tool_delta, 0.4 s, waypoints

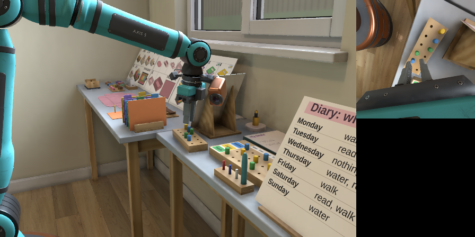R 31 305 1034, -9 99 5, 51 0 86, 21. Camera 404, 0 28 96, 100 2 0

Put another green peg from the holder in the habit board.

R508507556500500503500
